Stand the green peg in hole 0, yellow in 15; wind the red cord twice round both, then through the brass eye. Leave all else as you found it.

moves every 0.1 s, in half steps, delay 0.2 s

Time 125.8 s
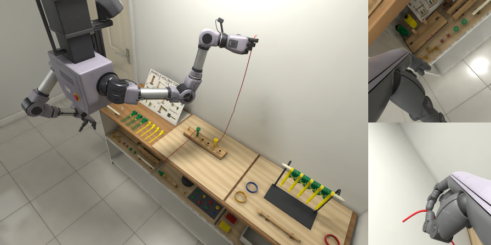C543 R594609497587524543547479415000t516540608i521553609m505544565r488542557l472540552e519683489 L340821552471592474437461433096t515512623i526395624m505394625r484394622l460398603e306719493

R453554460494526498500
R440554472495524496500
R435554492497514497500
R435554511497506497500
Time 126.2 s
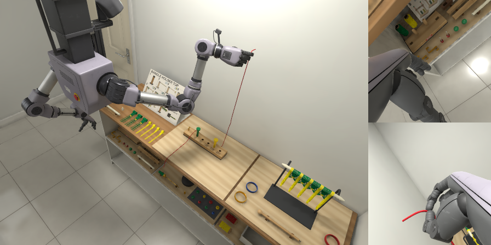C543 R587620487594524524530475408000t516540608i521553609m505544565r488542557l472540552e517695481 L340821552471592474437461433096t515512623i526395624m505394625r484394622l460398603e306719493

R440554526499498497500
R442554537501490498500
R447552543503484499500
R450554546503482499500
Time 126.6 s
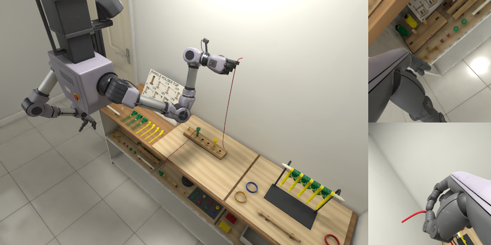C543 R574631489596521520526473407000t516540608i521553609m505544565r488542557l472540552e511707480 L340821552471592474437461433096t515512623i526395624m505394625r484394622l460398603e306719493

R451556549504480501500
R452554545505478504500
R461544533505482504500
R470534519503488503500
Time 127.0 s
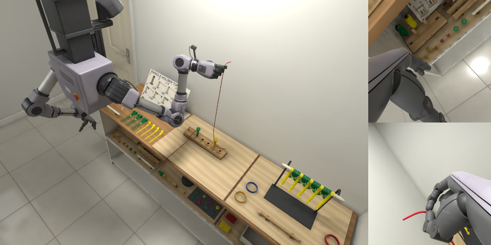C543 R563642499592520533538475411000t516540608i521553609m505544565r488542557l472540552e502718484 L340821552470592474437461433096t515512623i526395624m505394625r484394622l460398603e306719493

R484520509
R495506502
hold
hold
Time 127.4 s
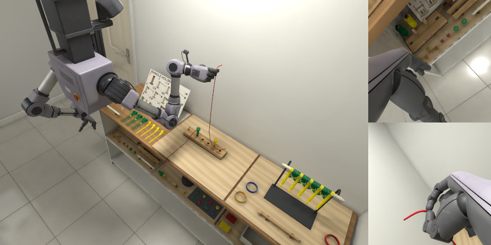C543 R558648503589521540544478413000t516540608i521553609m505544565r488542557l472540552e498723485 L340821552471592474437461433096t515512623i526395624m505394625r484394622l460398603e306719493

hold
hold
hold
hold
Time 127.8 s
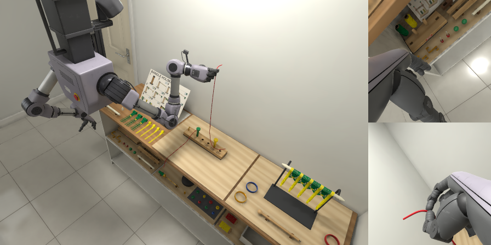C543 R558648503589521540544478413000t516540608i521553609m505544565r488542557l472540552e498722485 L340821552471592474437461433096t515512623i526395624m505394625r484394622l460398603e306719493

hold
hold
hold
hold
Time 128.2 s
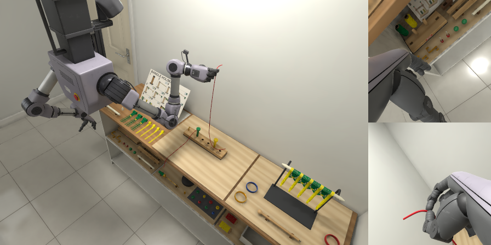C543 R558648503589521540544478413000t516540608i521553609m505544565r488542557l472540552e498722485 L340821552471592474437461433096t515512623i526395624m505394625r484394622l460398603e306719494

hold
hold
R490512509501502504500
R480528521503502510500
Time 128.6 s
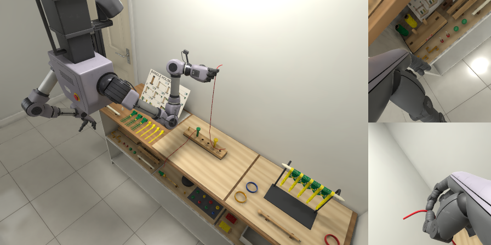C543 R558648503589521540544478413000t516540608i521553609m505544565r488542557l472540552e498722485 L340821552471592474437461433096t515512623i526395624m505394625r484394622l460398603e306719494

R463542532507500515500
R452550540510496519500
R446552545512492521500
R445554548511486523500
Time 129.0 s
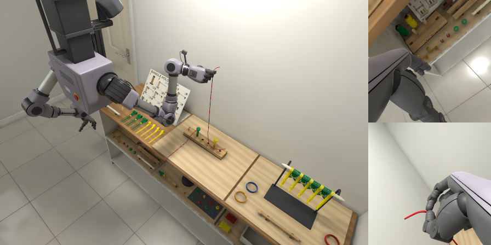C543 R552654507587527541546484413000t516540608i521553609m505544565r488542557l472540552e488726500 L340821552471592474437461433096t515512623i526395624m505394625r484394622l460398603e306719493

R450552550507482522500
R459554556503476520500
R476554562498472518500
R495554564492470516500
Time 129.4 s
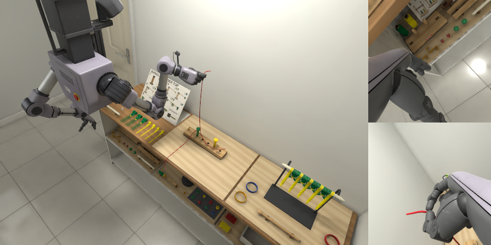C543 R541666518578537552556497417000t516540608i521553609m505544565r488542557l472540552e470729514 L340821552470592474437461433096t515512623i526395624m505394625r484394622l460398603e306719493

R515554565487470512500
R529554563483472507500
R542554555480474502500
R552554546480478497500
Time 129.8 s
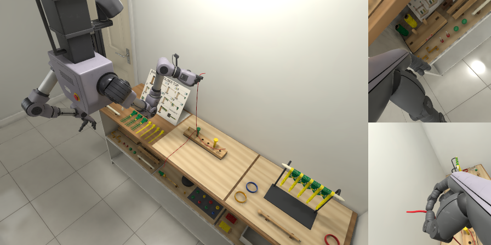C543 R540677532561547563572499431000t516540608i521553609m505544565r488542557l472540552e465732512 L340821552471592474437461433096t515512623i526395624m505394625r484394622l460398603e306719493

R564554524479484495500
R566554504477492494500
R566556481475496493500
R559556464475498493500
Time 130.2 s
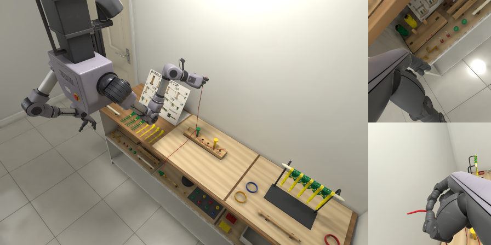C543 R551689540553556563581488442000t516540608i521553609m505544565r488542557l472540552e471736500 L340821552471592474437461433096t515512623i526395624m505394625r484394622l460398603e306719494

R551554452477500494500
R546556446475502493500
R543556445474500495500
R543558445475500500500
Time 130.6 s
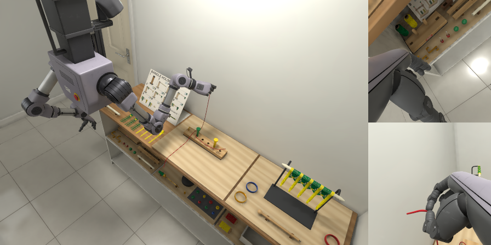C543 R563701532555564553581475446000t516540608i521553609m505544565r488542557l472540552e478739480 L340821552471592474437461433096t515512623i526395624m505394625r484394622l460398603e306719494

R546558448476498502500
R549556451477498505500
R552556455479496505500
R554556455478496507500
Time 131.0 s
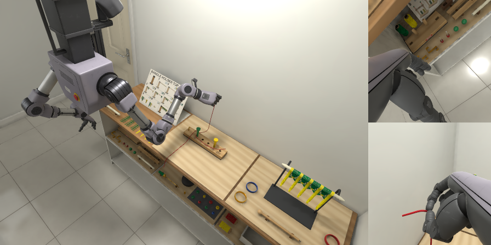C543 R572713521555573541581466452000t516540608i521553609m505544565r488542557l472540552e483737462 L340821552471592474437461433096t515512623i526395624m505394625r484394622l460398603e306719494

R554556455481496510500 L505500493497498497500
R554556455483496511500 L511500487494496494500
R551554452485494512500 L522498478488494487500
R548556447485494514500 L533498467481490483500
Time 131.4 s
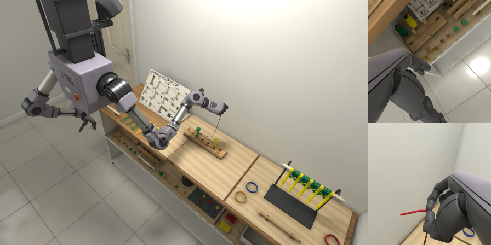C543 R583725511549581532584465460000t516540608i521553609m505544565r488542557l472540552e488731451 L341821552472592473437461432096t515512623i526395624m505394625r484394622l460398603e305719493

R542556441484494516500 L542494458476488477500
R532554439484494516500 L550492454474488472500
R516556438479490518500 L555486453473488469500
R497558437476486519500 L560480455473488467500
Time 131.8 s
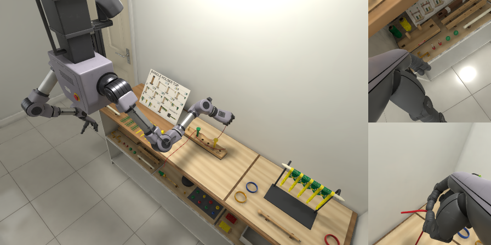C543 R592737500539589524589469467000t516540608i521553609m505544565r488542557l472540552e492725442 L349820544487590459437461433096t515512623i526395624m505394625r484394622l460398603e306718493

R476556443472482520500 L563472459473490467500
R458556451469476521500 L567468460474490465500
R445552470469470521500 L569462467477492464500
R436552482471464522500 L569458471477492464500
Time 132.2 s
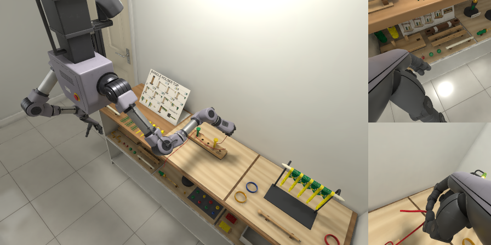C543 R590749487525596511596477482000t516540608i521553609m505544565r488542557l472540552e492719430 L362815534510581443433463436096t515512623i526395624m505394625r484394622l460398603e306718493

R429552492471456522500 L572450476477492462500
R426550499474452520500 L573444479480494461500
R425550508478448520500 L575438486482494460500
R427550515483446519500 L575436490483494458500
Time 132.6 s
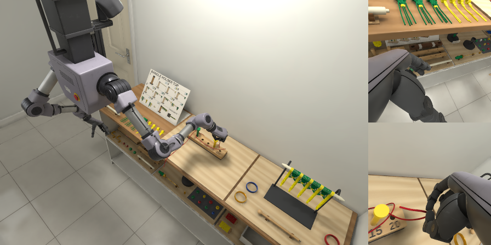C543 R576760483510599495599491513000t516540608i521553609m505544565r488542557l472540552e489715421 L377806528532566432428471437096t515512623i526395624m505394625r484394622l460398603e306719493

R431552522488446517500 L571434497486496457500
R429554528495444515500 L571430504490496456500
R429554532500446511500 L572428513494496458500
R433550534506448508500 L572432519496496458500
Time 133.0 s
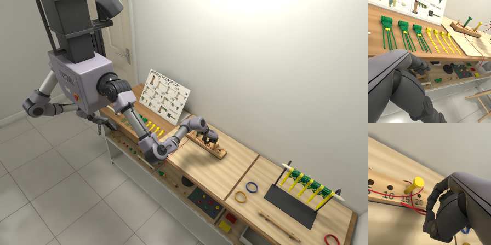C543 R560771486502599485587506549000t516540608i521553609m505544565r488542557l472540552e485716418 L393792526551547428423486437096t515512623i526395624m505394625r484394622l460398603e308721494

R432550536508450507500 L572436530502496458500
R431548533511456506500 L571446540507496462500
R431548529515462505500 L575458547510496465500
R433550523515468505500 L578472555515496469500
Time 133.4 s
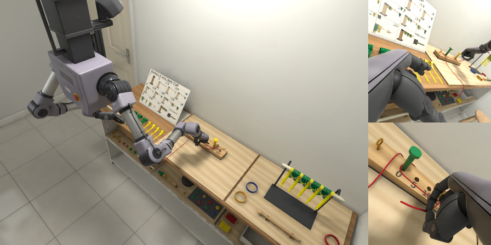C543 R546781493502599488563508577000t516540608i521553609m505544565r488542557l472540552e478721417 L408777530564530429424508436096t515512623i526395624m505394625r484394622l460398603e313727498

R445542517513476505500 L578488561519496475500
R461536509509482503500 L576502567521496482500
R485536505 L576512567521496488500
R501542503 L578520568520496492500
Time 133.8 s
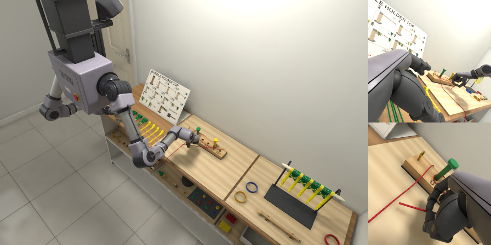C543 R533791497500600498545502589000t516540608i521553609m505544565r488542557l472540552e471725416 L424772542571524434429531436096t515512623i526395624m505394625r484394622l460398603e325738506

R515540501502500501500 L577526565518498496500
R518538498 L577528563519498500500
R520528498 L570526554516500502500
R513522498 L558522546514500503500
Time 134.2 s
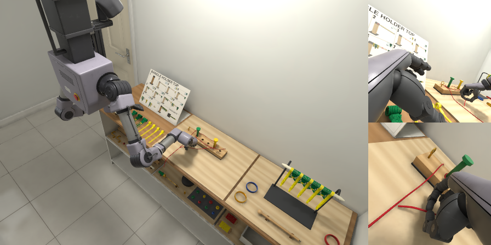C543 R534799498500600499543501591000t516540608i521553609m505544565r488542557l472540552e469730421 L441777556573529438432543440096t515512623i526395624m505394625r484394622l460398603e341746518

R509518499 L541516534510500501500
R504512499 L529510521
L514506509504498501500
R501502498
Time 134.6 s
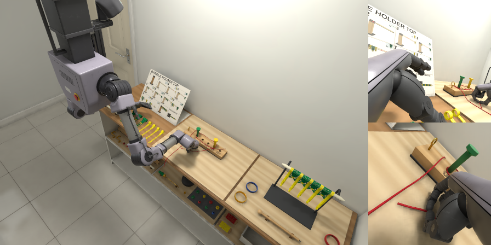C543 R536804497500600500543500590000t516540608i521553609m505544565r488542557l472540552e469732425 L452781565573535441432548445096t515512623i526395624m505394625r484394622l460398603e350749526

hold
hold
hold
hold
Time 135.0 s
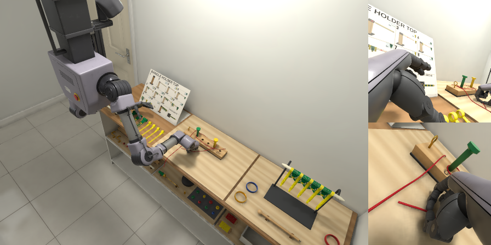C543 R536804497500600500543500590000t516540608i521553609m505544565r488542557l472540552e469732425 L453782566573536442432548445096t515512623i526395624m505394625r484394622l460398603e351749526

hold
R498498499
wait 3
Rt500503499i500497499
Rt500500499i500501500m500500502r500499502l500499501
Rt500493500i501507500m500500506r500499505l500499504
Rt499489502i501512501m500500506r500499505l501498506
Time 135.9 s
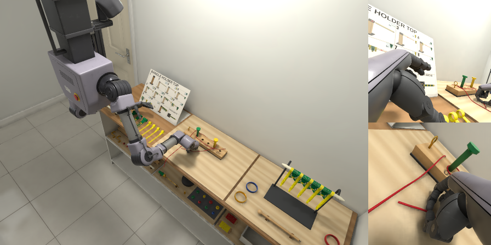C543 R536804497500600500543500590000t516540608i521553609m505544565r488542557l472539552e469732424 L453782566573536442432548444096t515512623i526395624m505394625r484394622l460398603e351749526

Rt500489502m500500506r500499506l500499506
Rt500493501m500499505r500499505
Rt500497499
hold
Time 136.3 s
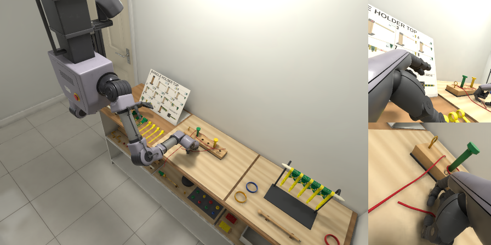C543 R536804497500600500543500590010t516529609i522564610m505544573r489540564l473538559e469732424 L453782566573536442432548444096t515512623i526395624m505394625r484394622l460398603e351749526

hold
hold
R498500499500492500500
R496498501500484500500
R493496502500470500500
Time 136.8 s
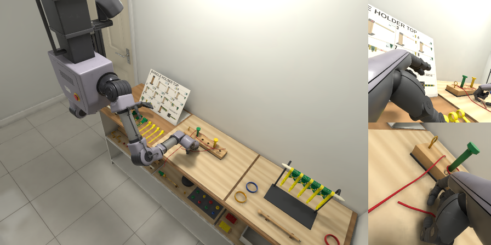C543 R536804497500600500541500591011t515528608i522565610m505543574r489540566l473538559e469731424 L453782566573536442432548444096t515512623i526395624m505394625r484394622l460398603e351749526

R490496505500460500500
R488496504500458500500
R490498503500464500500
R493504502502478501500
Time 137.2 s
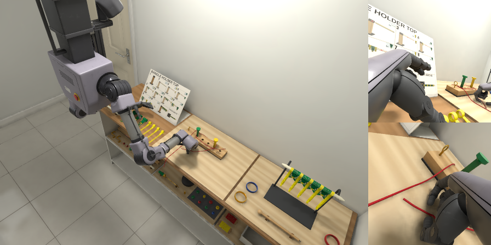C543 R534803498501600499517501598011t515528608i522565610m505543575r489540566l473538559e473729424 L453782566573536442432548444096t515512623i526395624m505394625r484394622l460398603e351749526

R496508501499490502500
R496508499499496502500
R497506501t500503500i500498500
Rt500506500i499495500
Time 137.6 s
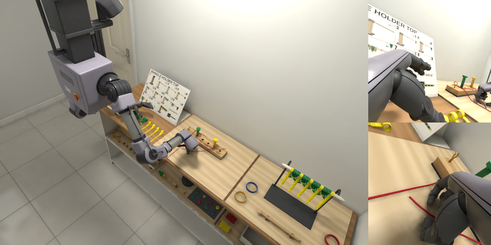C543 R533804498500600499507501600011t515528608i522564610m505543575r489540566l473538559e475729425 L453782566573536442432548444096t515512623i526395624m505394625r484394622l460398603e351749526

hold
Ri499495500
Ri499495500
Rt500501500
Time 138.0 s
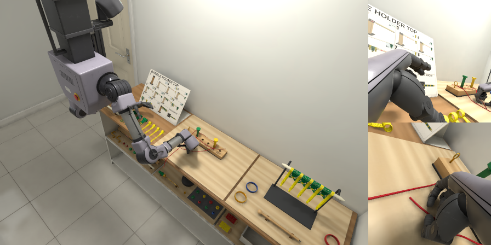C543 R533804498500600500506500600003t515533608i522560609m505543575r489540566l473538559e475729426 L453782566573536442432548444096t515512623i526395624m505394625r484394622l460398603e351749526

Rt500502500i500495500
Rt500503500i500495500
Rt500503500
Rt500504500i500495500
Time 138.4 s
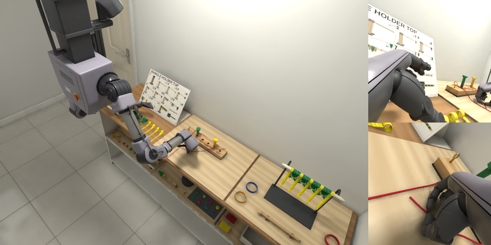C543 R533804498500600500506500600000t515535608i522555609m505543575r489540566l473538559e475729426 L453782566573536442432548444096t515512623i526395624m505394625r484394622l460398603e351749526

hold
Rt500503501i500496500
Rt500503500i500496499
Rt500504500i500496499
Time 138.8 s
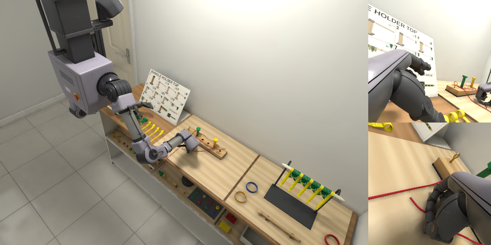C543 R533804498500600500506500600000t516538609i521550610m505543575r489540566l473538559e475729426 L453782566573536442432548444096t515512623i526395624m505394625r484394622l460398603e351749526

hold
Rt500502499i500498499m500500499
Rt501504498i500495497m500500497r500500497l500500498
hold
Rm500500497r500500497l500500497
Rm500500497r500500497
Rm500500497r500500497l500500498
Rm500500497l500500498
Rm500500497r500501497l500500498
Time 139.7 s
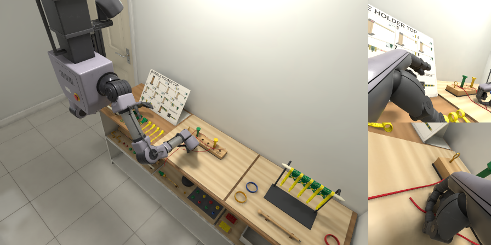C543 R533804498500600500506500600000t516538608i521550610m505543570r489540562l473538556e475729426 L453782566573536442432548444096t515512623i526395624m505394625r484394622l460398603e351749526

Rm500500497l500500498
R498502499l500501498
R498498499m500501498r500501499
R498492499
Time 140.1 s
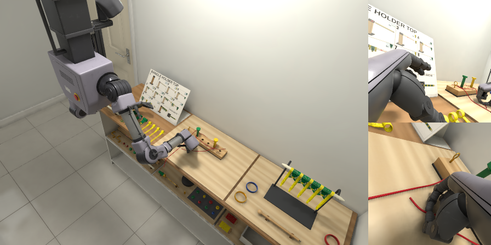C543 R533804498500600500506500600000t516538608i521550610m505543566r488541558l473538554e475729426 L453782566573536442432548444096t515512623i526395624m505394625r484394622l460398603e351749526

R500482500r500501499l500501499
R502470501497502501500
R504460506495504502500
R507450515490510505500
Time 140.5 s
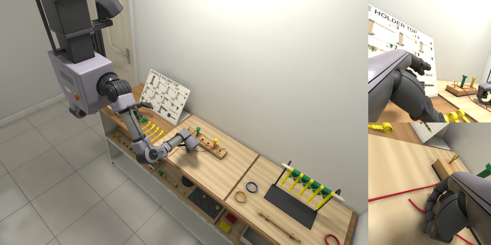C543 R533802498500600500506500600000t516538609i521550610m505544565r488542557l473539553e476727424 L453782566573536442432548444096t515512623i526395624m505394625r484394622l460398603e351749526

R512442525483518507500
R515440535477526511500
R517442542473534512500
R519444543472540507500
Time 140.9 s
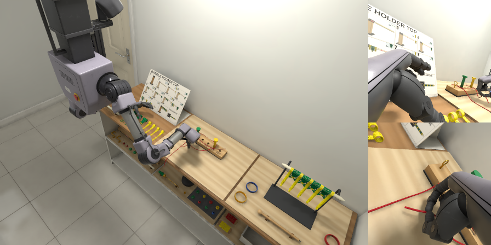C543 R534791501496599491516510598000t516538609i521550610m505544565r488542557l472539552e479728427 L453782566573536442432548444096t515512623i526395624m505394625r484394622l460398603e351749526

R517450542473542505500
R516462544478538503500
R514476551482530502500
R513490560489520500500t500505498
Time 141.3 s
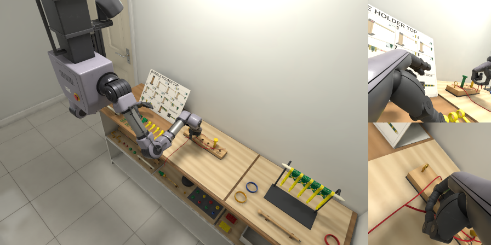C543 R538780509485596475541529587000t516538609i521550610m505544565r488542557l472539552e479736445 L453782566573536442432548444096t515512623i526395624m505394625r484394622l460398603e351749526

R512502563494512500500
R516512558
R521516556
R524518547
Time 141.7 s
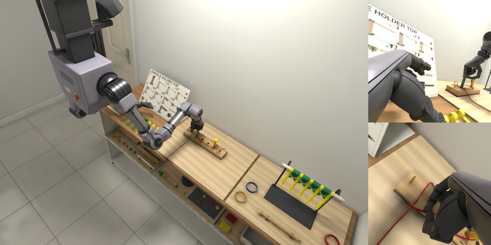C543 R540779521481594471552534578000t516538609i521550610m505544565r488542557l472539552e478740466 L453782566573536442432548444096t515512623i526395624m505394625r484394622l460398603e351748526

R519520536
R517514525
R511508517
hold
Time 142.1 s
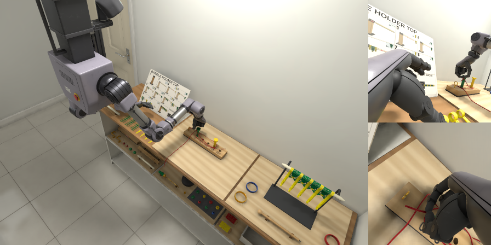C543 R545782530481594471551535578000t516538609i521550610m505544565r488542557l472539552e479738477 L453782566573536442432548444096t515512623i526395624m505394625r484394622l460398603e351749526

hold
hold
R502504501
R503508503
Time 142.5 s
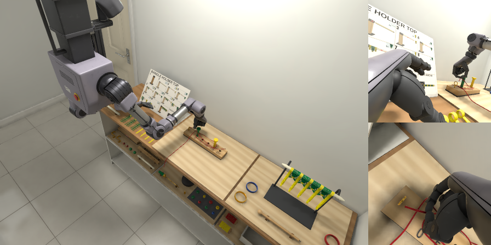C543 R546782531481594471551535579000t516538609i521550610m505544565r488542557l472539552e480738478 L453782566573536442432548444096t515512623i526395624m505394625r484394622l460398603e351749526

R504512508
R503516510
R500516511
R499514510
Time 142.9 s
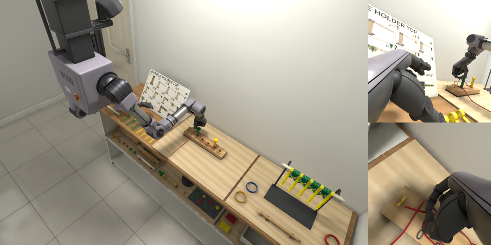C543 R546784532481594471551535578000t516538609i521550610m505544565r488542557l472539552e480738480 L453782566573536442432548444096t515512623i526395624m505394625r484394622l460398603e351749526

R495508509
R491506507
R487506506
R485506505
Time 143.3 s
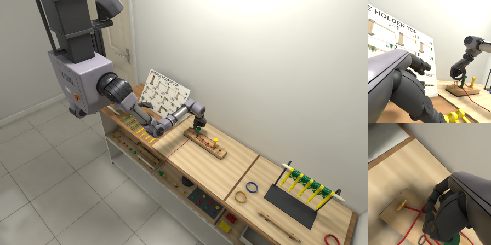C543 R546787534481594471551534579000t516538609i521550610m505544565r488542557l472539552e479738482 L453782566573536442432548444096t515512623i526395624m505394625r484394622l460398603e351749526

R485506505
R485506505
R485506505
R485506505
